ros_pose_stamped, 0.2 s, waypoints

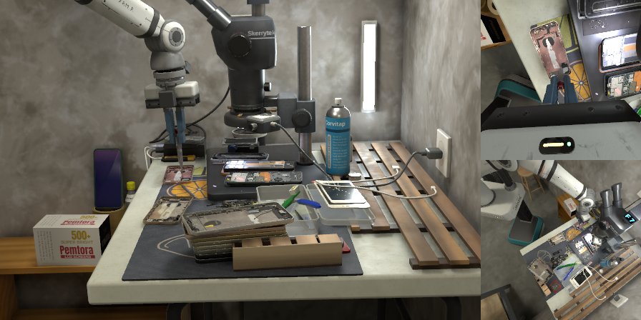R 60 715 99, 4 4 -100, 82 57 6, 10. Camera 1230 -196 450, -70 66 -27, 69 72 -4
pose: {position: {x: 0.0597, y: 0.7155, z: 0.0988}, orientation: {x: 0.464, y: 0.885, z: 0.029, w: 0.007}}
gripper: {position: 0.0097}

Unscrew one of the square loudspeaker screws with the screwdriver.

pose: {position: {x: 0.0606, y: 0.7158, z: 0.0966}, orientation: {x: 0.232, y: 0.972, z: 0.025, w: 0.015}}
gripper: {position: 0.0006}
